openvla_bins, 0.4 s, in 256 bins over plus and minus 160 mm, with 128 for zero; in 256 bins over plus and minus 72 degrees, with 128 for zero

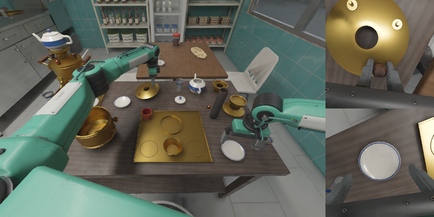R 312 142 540, 1 69 72, -98 -13 13, 110. L -64 -171 856, -1 69 72, -12 -72 68, 25. Base. Head 15 46. Camera 1274, 0 -69 -72

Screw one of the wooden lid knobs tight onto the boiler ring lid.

128 128 128 128 128 128 255 128 131 130 129 79 77 29 128 128 128 128 128
